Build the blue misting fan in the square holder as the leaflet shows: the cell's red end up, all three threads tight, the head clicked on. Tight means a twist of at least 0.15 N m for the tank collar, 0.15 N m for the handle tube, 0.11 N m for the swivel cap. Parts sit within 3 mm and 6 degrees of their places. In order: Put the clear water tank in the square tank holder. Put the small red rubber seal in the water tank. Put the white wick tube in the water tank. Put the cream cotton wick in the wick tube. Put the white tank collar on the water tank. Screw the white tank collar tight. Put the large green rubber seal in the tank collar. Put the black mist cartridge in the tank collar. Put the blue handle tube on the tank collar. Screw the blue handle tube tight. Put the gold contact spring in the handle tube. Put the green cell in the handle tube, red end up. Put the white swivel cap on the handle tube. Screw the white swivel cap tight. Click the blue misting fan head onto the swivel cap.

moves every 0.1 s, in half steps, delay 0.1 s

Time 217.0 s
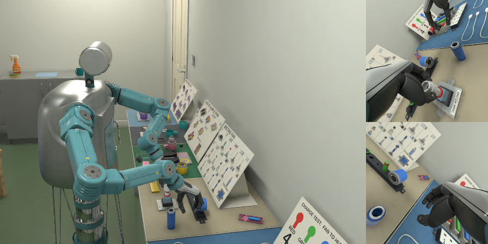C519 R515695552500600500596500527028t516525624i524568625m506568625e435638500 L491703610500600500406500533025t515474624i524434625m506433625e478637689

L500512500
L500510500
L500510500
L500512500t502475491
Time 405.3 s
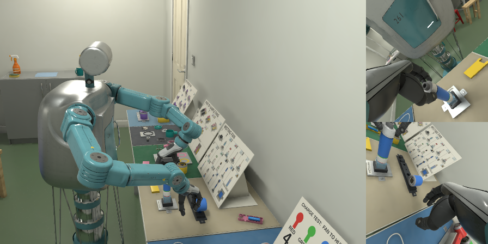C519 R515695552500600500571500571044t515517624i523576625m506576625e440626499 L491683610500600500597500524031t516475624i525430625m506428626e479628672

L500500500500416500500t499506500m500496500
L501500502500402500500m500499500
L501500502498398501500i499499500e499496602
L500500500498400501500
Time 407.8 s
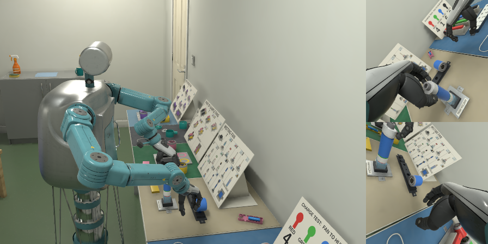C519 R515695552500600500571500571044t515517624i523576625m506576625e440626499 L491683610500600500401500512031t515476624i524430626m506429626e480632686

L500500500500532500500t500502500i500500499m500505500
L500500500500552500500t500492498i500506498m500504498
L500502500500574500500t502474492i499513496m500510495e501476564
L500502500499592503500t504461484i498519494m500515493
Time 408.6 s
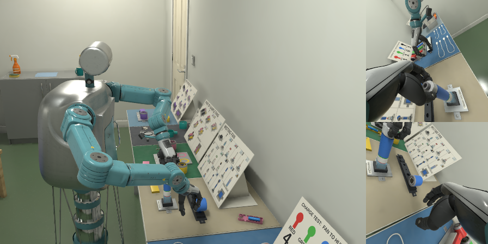C519 R515695553500600500571500571044t515517624i523576625m506576625e440626499 L491683610500600501457499590024t515472624i525433625m504433625e480621704

L502500499500578500500t504465485i496519494m501517493
L501500497498576501500t503470488i496517495m502515494
L501500497498576501500t503473490i497515495m502513495e500550476
L500500500500584500500t502475491i497515495m501512495
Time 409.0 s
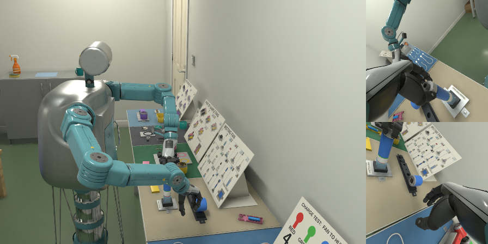C519 R515695552500600500571500571044t515517624i523576625m506576625e440626499 L491683610500600500511500599025t515472624i525433625m505432625e480623701

L498502501500596500500t502476492i497514496m500512496
L500502500500602500500t502477492i497513496m500511496
L499502498502604499500t502478493i498512496
L499502498502604499500t502477493i498513496
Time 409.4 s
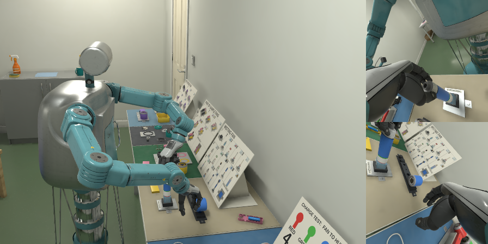C519 R515695552500600500571500571044t515517624i523576625m506576625e440626499 L491683610500600500565501576025t516473624i524433625m506432625e480629690

L498502501502604499500t502474491i497515496m500512495e489484382
L498500501502578499500t502471489i497516495m500514494
L500500500502538499500t503469488
Lt503467487i497518494m500516494
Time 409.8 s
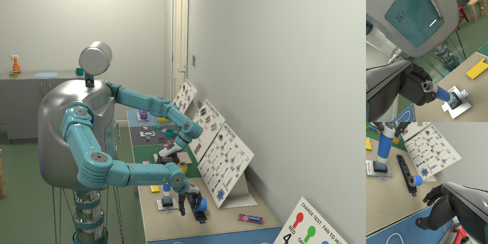C519 R515695552500600500571500571044t515517624i523576625m506576625e440626499 L491683610499600500599501516025t515473624i524433625m505432625e478627668

L501500502501502497500
hold
Lt503468487
Lt503470489i497517495m501514494
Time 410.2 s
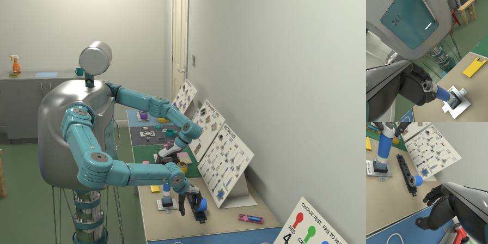C519 R515695552500600500571500571044t515517624i523576625m506576625e440626499 L491683610500600500599500514025t515473624i525433625m505432625e478627668

Lt501482495i498510498m501509497
Lt500497500i500502500m500502500
L500500500500498500500t500501500i500499500m499499500
L500500500500492500500t500501500i500498500m499498500
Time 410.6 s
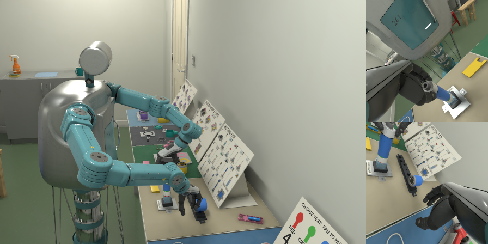C519 R515695552500600500571500571044t515517624i523576625m506576625e440626499 L491683610500600500599500514027t515475624i525433626m506432626e478627668

L500500500500480500500t500501499i500498499
L500500500500462500500t500501500i500497500m500498500
L500500500500442500500t500506500i499494500m500494500
L500500500500420500500i499495500m501495500e510506588
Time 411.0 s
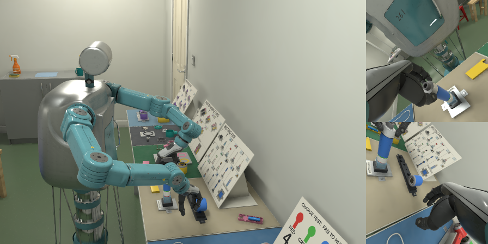C519 R515695552500600500571500571044t515517624i523576625m506576625e440626499 L491683610500600500594499533032t515476624i525430625m505430626e480628676

L501502502500404500500t500504500m501497500
L501500502498398501500
L500500500498398501500e496486590
L500500500498404501500
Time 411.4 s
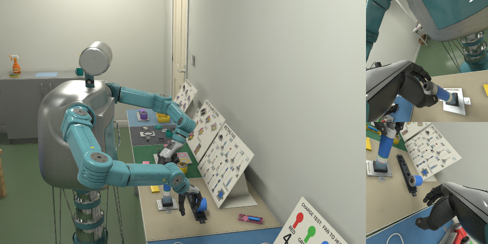C519 R515695552500600500571500571044t515517624i523576625m506576625e440626499 L491683610500600501560499580040t515481624i524425625m506425626e480629692

L500498500498412501500
L500498500498418501500
L500500500498422501500e497482521
L498502501500420500500
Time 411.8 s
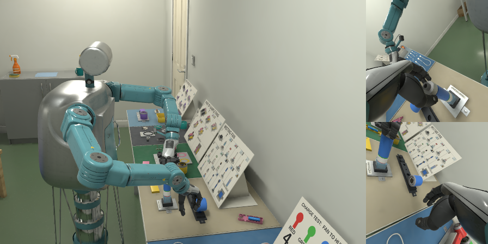C519 R515695552500600500571500571044t515517624i523576625m506576625e440626499 L491683610500600501499499600040t515481624i524425625m506425626e480622703

L497502499500414500500
L501498497497408499500
L504498498497402499500
L504498498500398500500
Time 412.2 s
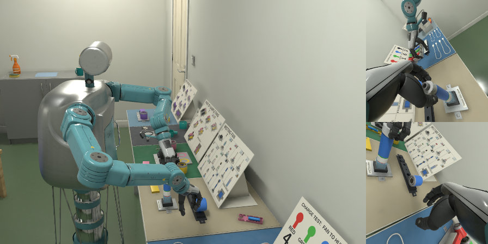C519 R515695552500600500571500571044t515517624i523576625m506576625e440626499 L491683610499600500435500576040t515481624i524425625m506425626e479627701

L502500499502396499500
L500500500502402499500e500526414
L500500500501436497500
L500500500502474499500
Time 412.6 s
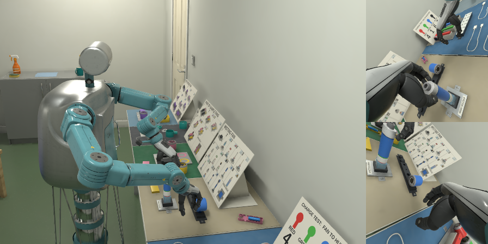C519 R515695552500600500571500571044t515517624i523576625m506576625e440626499 L491683610500600499401500516040t515481624i524425625m506425626e479633686

hold
hold
hold
Lt500495500i500506500m500505500
L500500500500502500500i500510500
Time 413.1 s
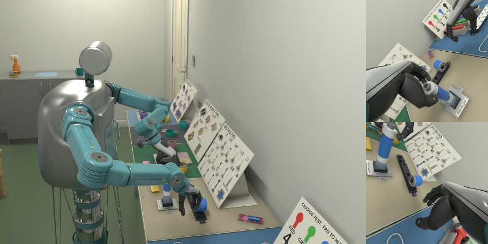C519 R515695552500600500571500571044t515517624i523576625m506576625e440626499 L491683610500600500401500511040t515481624i524425625m506426626e479633685

L500500500500508500500t500495500i500505500m500505500
L501500502500514500500t500496500i500505500m500506500
L501500502500532500500t500501500i499500500m500505500
L500500500500550500500t501487497i499509498m500506497
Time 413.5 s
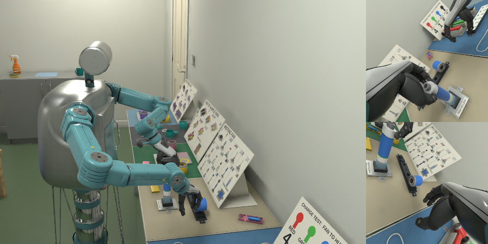C519 R515695552500600500571500571044t515517624i523576625m506576625e440626499 L491683610500600500402500519029t515476624i524432626m506432626e480632689

L500502500500574500500t502472491i498515496m500511495e502476561
L498502501500592500500t504460483i497520493m499516492
L498500501500602500500t504459481i497521492m499518492
L498502501499602503500t505459481i497523491m499520491
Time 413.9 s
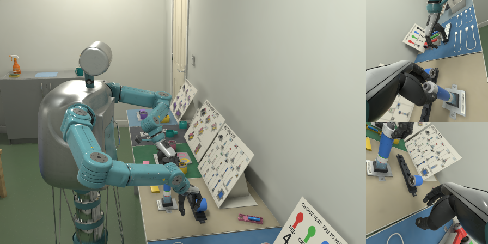C519 R515695552500600500571500571044t515517624i523576625m506576625e440626499 L491683610500600501427500569025t515474624i524434625m505434625e479627701

L500502500499592503500i497524491e501448522
L501500502498582501500t504462483i496523492m501519492
L503500501500576500500t503467487i496519494m501516494
L502500499500574500500t502472490i497516495m501514495
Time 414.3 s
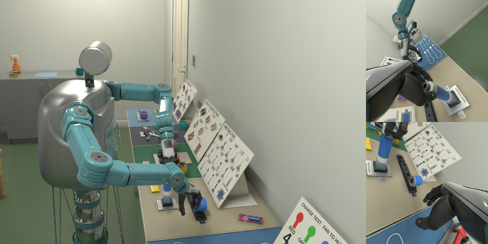C519 R515695552500600500571500571044t515517624i523576625m506576625e440626499 L491683610500600500483500599024t516473624i525435625m505433625e480619703

L501500497500576500500t501476492i497514496m500512496e500548476
L500502500501584502500t501481495i497511497m501509497
L498502501501594502500t500484496i497510497m501508497
L500502500500602500500t500485496i498509497m501507497
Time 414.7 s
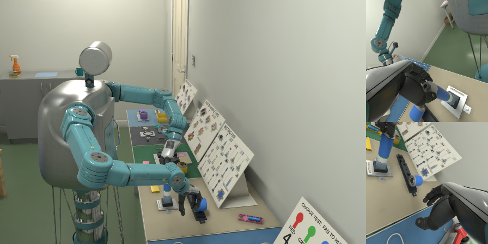C519 R515695553500600500571500571044t515517624i523576625m506576625e440626499 L491683610499600501540500592025t515474624i525434626m506433625e480628695

L499502498500604500500i498510497
L497502499500604500500t502478493i498512496m500510496
L498502501501604497500t503469489i497517495m500515495e492484384
L500500500501582497500t504465486i496519493m499517493
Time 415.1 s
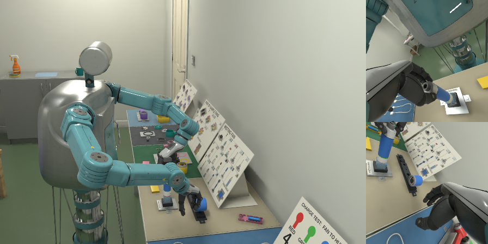C519 R515695552500600500571500571044t515517624i523576625m506576625e440626499 L491683610499600500591501541025t515474624i525435625m506433625e479628674

L500500500502542499500t504464485i496520493
Lt504465486i496519493
Lt504467487i497518493m500516493
Lt503470489i497517494m501515494
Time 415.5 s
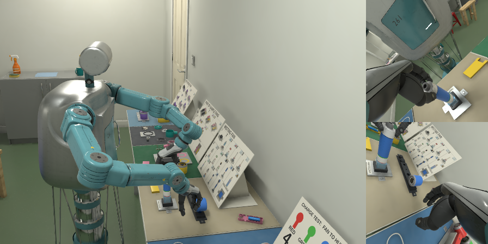C519 R515695553500600500571500571044t515517624i523576625m506576625e440626499 L491683610499600500599501514024t515474624i525435625m505433625e478627667

Lt502474491i497515495m501513495
Lt501483495i498509497m501508497
Lt500496499i499502499m499502499
L500500500500498500500t500501500i500499500m499500500
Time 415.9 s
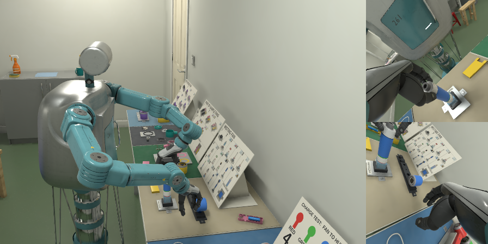C519 R515695552500600500571500571044t515517624i523576625m506576625e440626499 L491683610500600500599500514025t515474624i525435625m506433625e478627667

L500500500500494500500i500499500m499499500
L500500500500484500500t500501500i500498500m500498500
L500500500500464500500t500501500i500498500m500497500
L500500500500444500500t501506500i499492500m500493500
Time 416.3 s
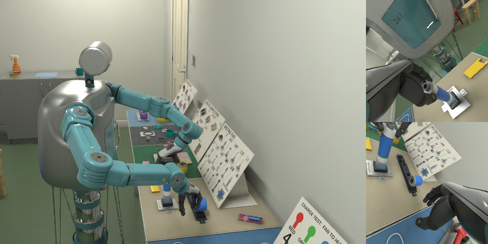C519 R515695552500600500571500571044t515517624i523576625m506576625e440626499 L491683610500600500597500523030t514477624i525432625m505431625e479628672

L502500499500422500500m501494500e509504586
L500500500500404500500t501504500i499495500m501497500
L501500502500398500500t500501500
L501500502498398501500t500499500e496488595
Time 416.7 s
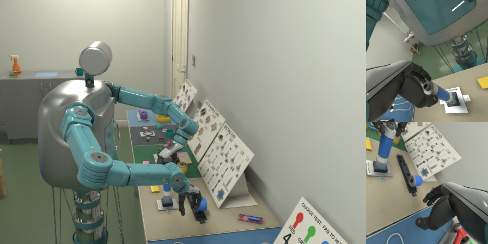C519 R515695552500600500571500571044t515517624i523576625m506576625e440626499 L491683610500600501568499573041t515482624i524425626m506425625e480628691

L500500500498404501500
L500498500497410499500
L500500500497418499500
L498500501498422501500e497486521
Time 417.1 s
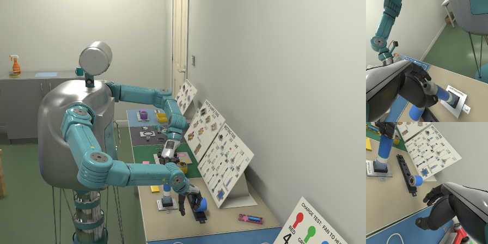C519 R515695552500600500571500571044t515517624i523576625m506576625e440626499 L491683610500600501507499600040t515481624i524425626m506426625e480622703

L498500501499422503500
L499500498500414500500
L501500497499408498500
L503498496499402498500
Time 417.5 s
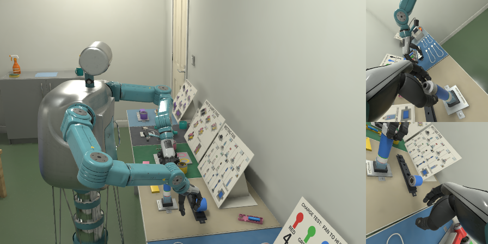C519 R515695553500600500571500571044t515517624i523576625m506576625e440626499 L491683610499600501450499587040t515481624i524425626m506426625e479625703

L502498499500398500500
L502500499500396500500e504530423
L502500499499400498500
L501500502501432497500
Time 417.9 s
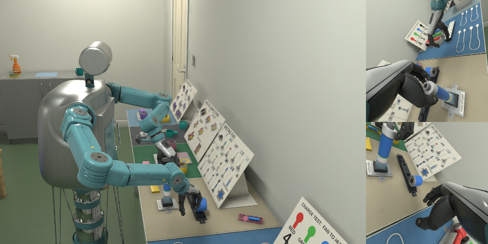C519 R515695553500600500571500571044t515517624i523576625m506576625e440626499 L491683610499600499405500532040t515481624i524425626m506426625e480632689

hold
L499500503503494501500
hold
hold
